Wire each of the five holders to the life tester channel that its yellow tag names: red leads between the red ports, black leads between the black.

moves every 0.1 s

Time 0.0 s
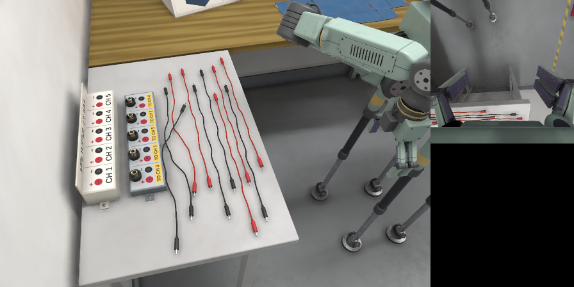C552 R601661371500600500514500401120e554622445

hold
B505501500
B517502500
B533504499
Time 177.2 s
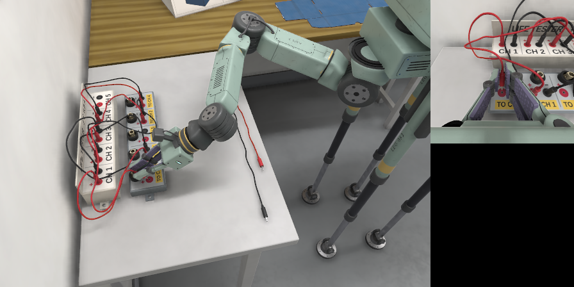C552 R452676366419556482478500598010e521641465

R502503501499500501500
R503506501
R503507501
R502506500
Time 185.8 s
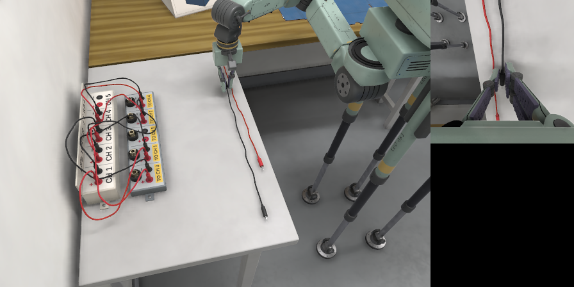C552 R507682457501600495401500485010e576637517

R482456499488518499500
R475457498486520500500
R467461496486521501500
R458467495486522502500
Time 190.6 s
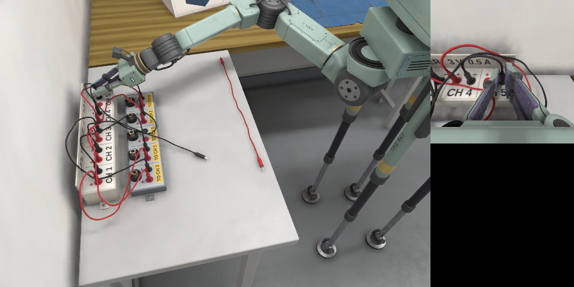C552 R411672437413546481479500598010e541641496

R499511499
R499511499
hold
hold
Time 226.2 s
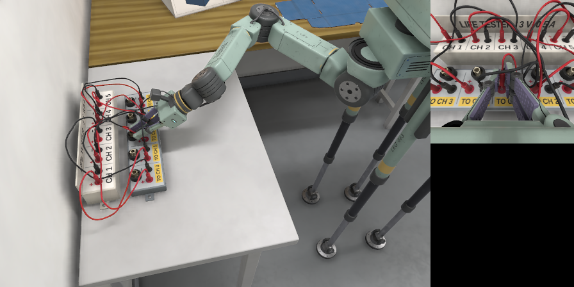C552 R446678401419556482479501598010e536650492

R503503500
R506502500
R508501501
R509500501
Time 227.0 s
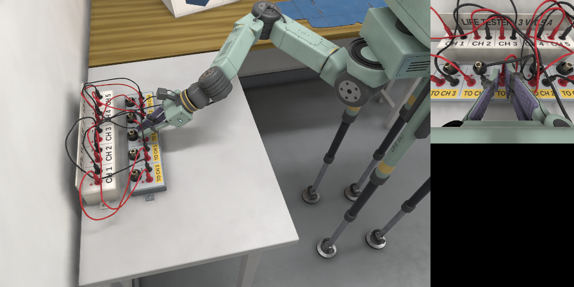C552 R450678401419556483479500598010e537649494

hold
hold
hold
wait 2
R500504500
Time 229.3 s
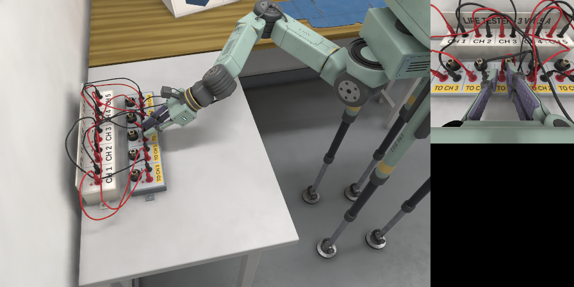C552 R454676402419556482479500598017e539648496

R527477506e515483511
R531477507
R532477507
R528481506
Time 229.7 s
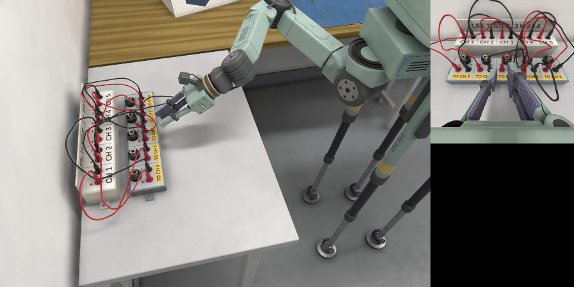C552 R466666405419556482479500598020e546642501

R523484505
R516489504
R510493502
hold
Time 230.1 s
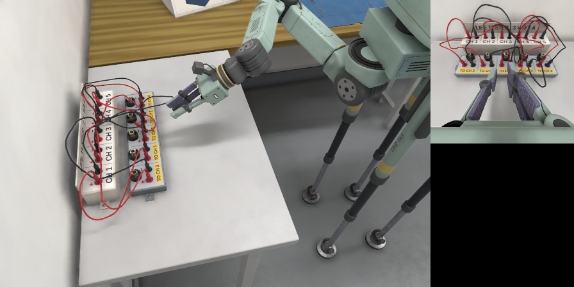C552 R474661407419556482479500598020e550639503

hold
R500500500
hold
hold
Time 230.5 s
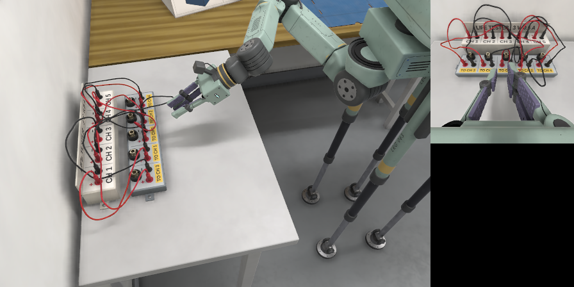C552 R474661407419556482479500598020e550639503

hold
hold
hold
hold
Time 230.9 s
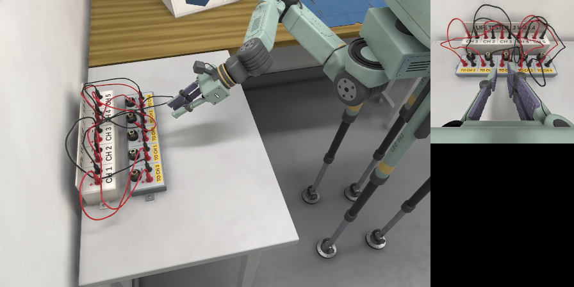C552 R474661407419556482479500598020e550639503

done
